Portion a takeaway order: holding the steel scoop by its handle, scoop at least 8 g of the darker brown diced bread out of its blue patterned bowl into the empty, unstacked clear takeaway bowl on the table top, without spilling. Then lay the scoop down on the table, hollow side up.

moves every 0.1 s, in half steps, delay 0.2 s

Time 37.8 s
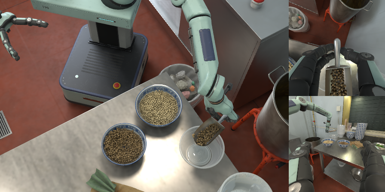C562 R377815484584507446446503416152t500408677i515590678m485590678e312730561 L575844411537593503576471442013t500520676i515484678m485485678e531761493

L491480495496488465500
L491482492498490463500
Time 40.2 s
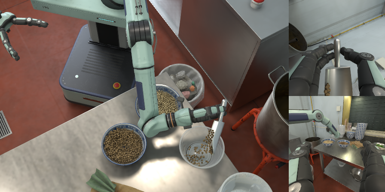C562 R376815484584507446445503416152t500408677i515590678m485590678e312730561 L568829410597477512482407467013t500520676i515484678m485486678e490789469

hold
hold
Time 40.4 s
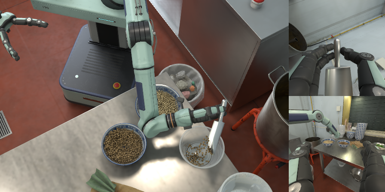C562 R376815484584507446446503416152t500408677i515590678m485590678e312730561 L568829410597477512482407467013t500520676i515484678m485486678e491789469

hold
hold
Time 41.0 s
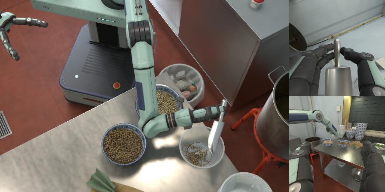C562 R376815484584507446446503416152t500408677i515590678m485590678e312730561 L568829410597477512482407467013t500520676i515484678m485486678e491789469

hold
hold
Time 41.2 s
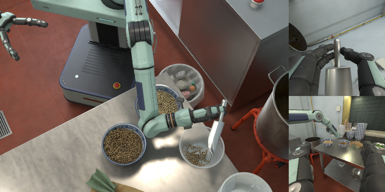C562 R376815484584507446446503416152t500408677i515590678m485590678e312730561 L568829410597477512482407467013t500520676i515484678m485486678e491789469

hold
L493500499500502503500
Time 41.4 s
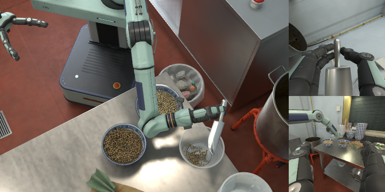C562 R376815484584507446446503416152t500408677i515590678m485590678e312730561 L568829410597477512482407467013t500520676i515484678m485486678e491789469

L481498497502506507500
L463496491505512512500
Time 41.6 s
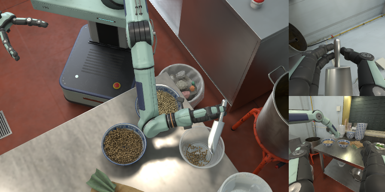C562 R376815484584507446446503416152t500408677i515590678m485590678e312730561 L568830409597478512483407467013t500520676i515484678m485486678e490788469

L447496488508516518500
L435498486511520523500
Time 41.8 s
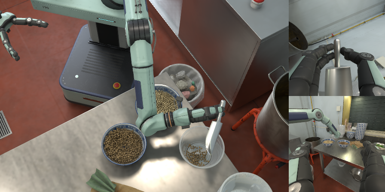C562 R376815484584507446446503416152t500408677i515590678m485590678e312730561 L564829408598482507485407466013t500520676i515484678m485486678e489784470

L428498482512522526500e494422522
L424498481514524526500e500428524
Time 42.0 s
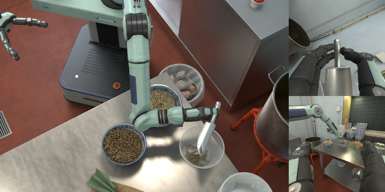C562 R376815484584507446446503416152t500408677i515590678m485590678e312730561 L558829407599489500490408462013t500520676i515484678m485486678e487776472

L424500481516524524500e500436524
L424502481519524524500e500442524
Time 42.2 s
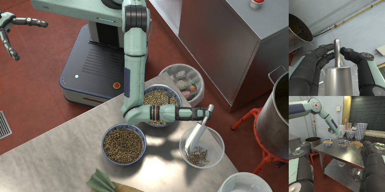C562 R376815484584507446446503416152t500408677i515590678m485590678e312730561 L549830405600499491495409458013t500520676i515484678m485486678e487768474

L424500481520524523500e503446524
L424502484518526521500e504454522
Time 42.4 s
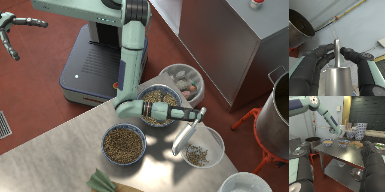C562 R376815484584507446446503416152t500408677i515590678m485590678e312730561 L541830402598509482499412452013t500520676i515484678m485486678e487762477

L424504484520526520500e507460522
L424506481521526518500e510468519
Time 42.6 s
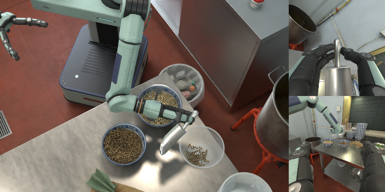C562 R376815484584507446446503416152t500408677i515590678m485590678e312730561 L533831400595518474501416446013t500520676i515484678m485486678e487757479

L424506481522526517500
L424508481524528515500
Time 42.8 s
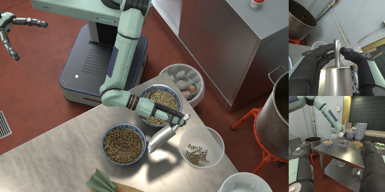C562 R376815484584507446446503416152t500408677i515590678m485590678e312730561 L524832398591526467501420439013t500520676i515484678m485486678e488753481

L422508482524528515500
L422508482524528513500
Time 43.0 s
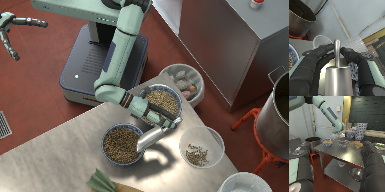C562 R376815484584507446446503416152t500408677i515590678m485590678e312730561 L516833396585534461498426433013t500520676i515484678m485486678e488751483

L422510482524528513500
L421512484523528510500e507494504
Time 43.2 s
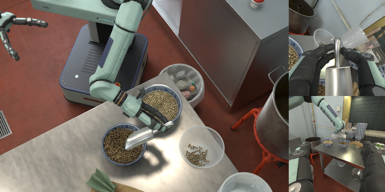C562 R376815484584507446446503416152t500408677i515590678m485590678e312730561 L508834394579541456494432427013t500520676i515484678m485486678e488749484

L419512483523530510500e507500501
L419514483522530508500e504502498
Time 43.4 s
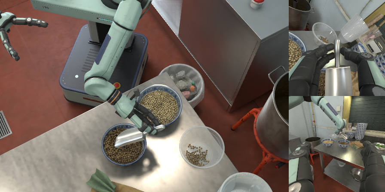C562 R376815484584507446446503416152t500408677i515590678m485590678e312730561 L499835392573548452489439422013t500520676i515484678m485486678e489748484

L421516484523530507500
L420518485523532507500
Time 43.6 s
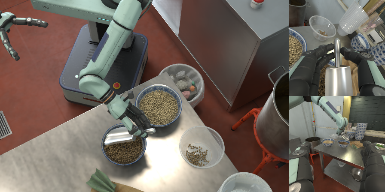C562 R376815484584507446446503416152t500408677i515590678m485590678e312730561 L490837390566554449482445418013t500520676i515484678m485486678e489749484

L417522486523532507500
L417522486522532506500
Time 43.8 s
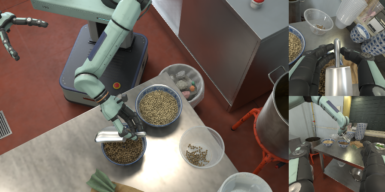C562 R376815484584507446445503416152t500408677i515590678m485590678e311730561 L481839389559560447473452416013t500520676i515484678m485486678e488750483

L417526486522532506500
L418528484522532506500e495530482
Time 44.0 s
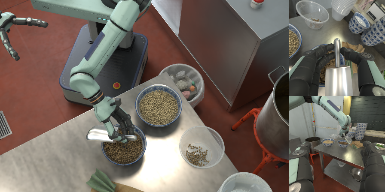C562 R376815484584507446445503416152t500408677i515590678m485590678e311730561 L472842387552566445464459416013t500520676i515484678m485486678e487751482

L420530485523532504500e492538479
L422532485523532501500e486538480
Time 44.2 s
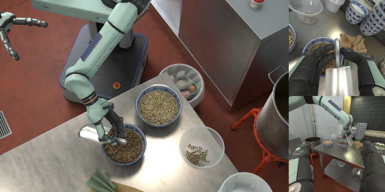C562 R376815484584507446445503416152t500408677i515590678m485590678e311730561 L463845386545571445455465418013t500520676i515484678m485486678e486754480

L421534487523532501500e480542477
L421540487521532500500
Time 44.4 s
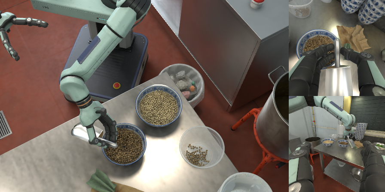C562 R376815484584507446445503416152t500408677i515590678m485590678e312730561 L455849384539576447446472421013t500520676i515484678m485486678e484758478

L424546487521532497500
L427552486520530496500
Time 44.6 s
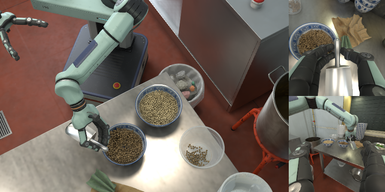C562 R376815484584507446445503416152t500408677i515590678m485590678e312730561 L446853383533580450437479425013t500520676i515484678m485486678e481763476

L434560487518528495500
L450566491515524495500
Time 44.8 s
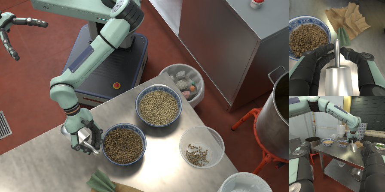C562 R376815484584507446445503416152t500408677i515590678m485590678e312730561 L438858381529583452429485431013t500520676i515484678m485486678e477770473

L466566494511520494500
L477558496507514495500
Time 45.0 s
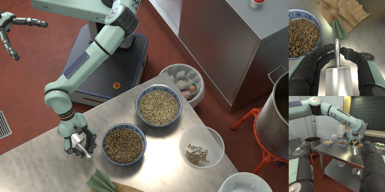C562 R376815484584507446445503416152t500408677i515590678m485590678e312730561 L432866380527585455423492437013t500520676i515484678m485486678e472777471

L486550498
L496538499500504500500
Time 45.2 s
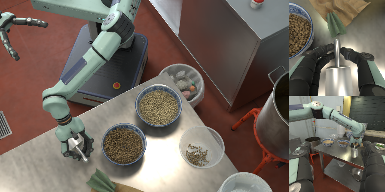C562 R376815484584507446445503416152t500408677i515590678m485590678e312730561 L430872380527586456419495441013t500520676i515484678m485486678e469782470

L500528500500502500500
L502516501
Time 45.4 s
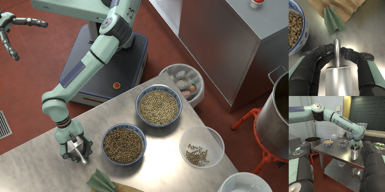C562 R376815484584507446445503416152t500408677i515590678m485590678e312730561 L429877380526586456418496442013t500520676i515484678m485486678e468785470

L499510502
hold
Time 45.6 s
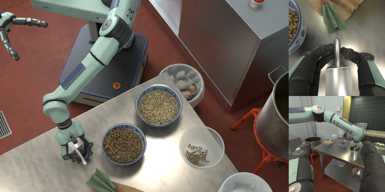C562 R376815484584507446446503416152t500408677i515590678m485590678e312730561 L429879380526586456418496442013t500520676i515484678m485486678e468786470

hold
hold
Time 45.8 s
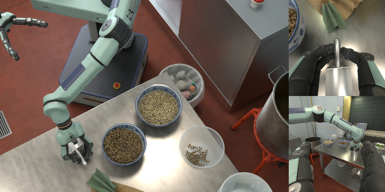C562 R376815484584507446446503416152t500408677i515590678m485590678e312730561 L429880380526586456418496442013t500520676i515484678m485486678e468787470

hold
L500502500t500482492i500515494m500516493
L500504500t500494498i500505498m500505498
Lt500501500i500499500m500499500
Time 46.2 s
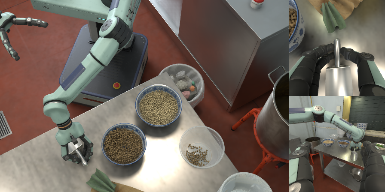C562 R376815484584507446446503416152t500408677i515590678m485590678e312730561 L429879380526586456418496442013t500520676i515484678m485486678e468787470

hold
Li500499500m500499500
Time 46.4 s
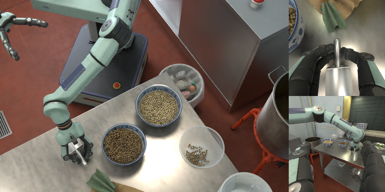C562 R376815484584507446446503416152t500408677i515590678m485590678e312730561 L429880380526586456418496442014t500521676i515484678m485485678e468787470

L500498500t500500499
L500494500t500502500i500497500m500497500
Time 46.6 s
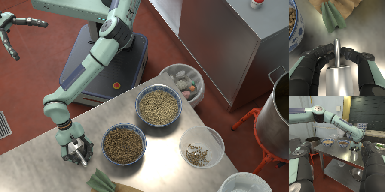C562 R376815484584507446446503416152t500408677i515590678m485590678e312730561 L429880380526586456418496442017t500522677i515482678m485484678e468787470

L500490500t500507500i500492500m500491500e506500500
L500484500t500511500i500489499m500485499
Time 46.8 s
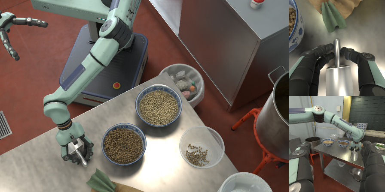C562 R376815484584507446446503416152t500408677i515590678m485590678e312730561 L429880380526586456418496442018t500523676i515482678m485483678e468787470

L502478501t500512500i500488500m500486500
L497462503t500511500i500488500m500488500
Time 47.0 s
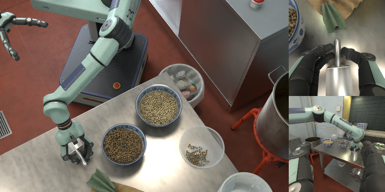C562 R376815484584507446446503416152t500408677i515590678m485590678e312730561 L429879380526586456418496442026t500527677i515478678m485479678e469786470

L496450505t500511500i500488500m500490500
L496438507t500511500i500488500m500489500
